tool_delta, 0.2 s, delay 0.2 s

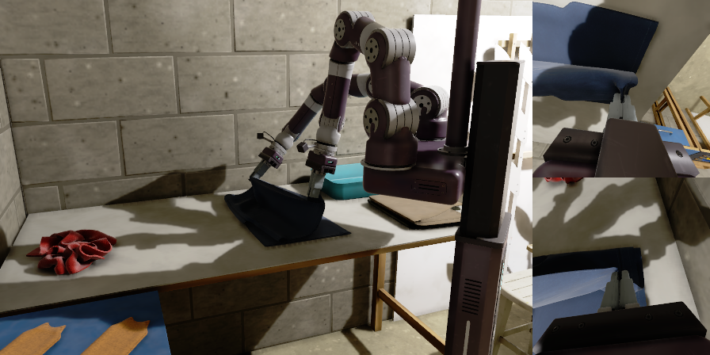R -51 448 1635, -64 71 -28, -41 -2 91, 5. L 136 406 1285, -25 96 -10, 40 1 -92, 4. Base. Camera 1342, 0 27 96, 100 2 0

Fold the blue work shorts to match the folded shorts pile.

R477498505498508503495 L539500527501486502496 B500500500
